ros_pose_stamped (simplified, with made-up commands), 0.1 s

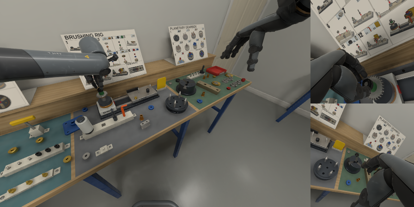R 510 -291 1209, 0 0 -100, 99 17 0, 96, tips 17 -13 122, 29 106 123, 6 107 125, -18 107 121. L 615 307 1034, -6 3 -100, -63 -78 2, 20, tips 17 -27 123, 25 -64 124, 6 -64 125, -14 -42 56. Base. Head 0 42. Camera 134 0 1341, 74 0 -67, 0 -100 0
right_pose: {position: {x: 0.5100, y: -0.2908, z: 1.2086}, orientation: {x: -0.643, y: -0.766, z: -0.001, w: 0.001}}
right_gripper: {position: 0.0960}
right_thumb: {thumb_x: 0.0169, thumb_y: -0.0126, thumb_z: 0.1220}
right_index: {index_x: 0.0291, index_y: 0.1060, index_z: 0.1235}
right_middle: {middle_x: 0.0056, middle_y: 0.1069, middle_z: 0.1246}
right_ring: {ring_x: -0.0180, ring_y: 0.1068, ring_z: 0.1211}
left_pose: {position: {x: 0.6153, y: 0.3068, z: 1.0344}, orientation: {x: -0.942, y: 0.333, z: 0.034, w: 0.002}}
left_gripper: {position: 0.0202}
left_thumb: {thumb_x: 0.0168, thumb_y: -0.0273, thumb_z: 0.1235}
left_index: {index_x: 0.0250, index_y: -0.0636, index_z: 0.1244}
left_middle: {middle_x: 0.0056, middle_y: -0.0643, middle_z: 0.1246}
left_ring: {ring_x: -0.0135, ring_y: -0.0425, ring_z: 0.0562}
base: {forward: 0.0000, left: 0.0000, turn_left: 0.000}
head: {pan: 0.001, tilt: 0.733}

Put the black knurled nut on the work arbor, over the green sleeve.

right_pose: {position: {x: 0.5100, y: -0.2908, z: 1.2089}, orientation: {x: -0.643, y: -0.766, z: -0.001, w: 0.001}}
left_pose: {position: {x: 0.6143, y: 0.3065, z: 1.0293}, orientation: {x: -0.943, y: 0.333, z: 0.013, w: 0.000}}
left_gripper: {position: 0.0366}
left_thumb: {thumb_x: 0.0169, thumb_y: -0.0197, thumb_z: 0.1234}
left_index: {index_x: 0.0260, index_y: -0.0730, index_z: 0.1244}
left_middle: {middle_x: 0.0056, middle_y: -0.0738, middle_z: 0.1245}
left_ring: {ring_x: -0.0135, ring_y: -0.0404, ring_z: 0.0634}
head: {pan: 0.003, tilt: 0.733}
